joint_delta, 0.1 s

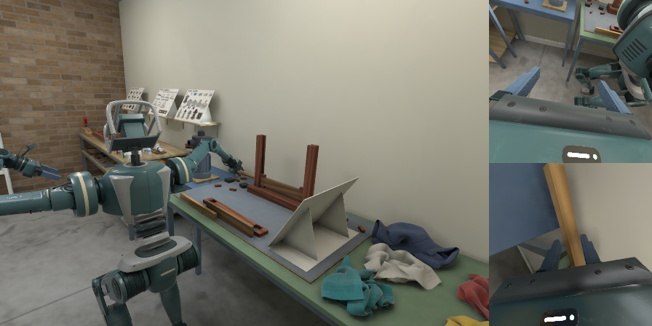R joints -46 126 -42 57 -48 13 158, 317 -883 23, 14 -75 -65, 0 -66 76, 38. L joints 95 83 -73 106 150 -83 -61, 362 258 213, -3 -86 -51, -100 4 -1, 110. Torso joints 166. Base. Camera -1095 389 620, 71 -65 -26, -67 -74 3

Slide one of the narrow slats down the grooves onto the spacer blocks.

R497493508490499505494500
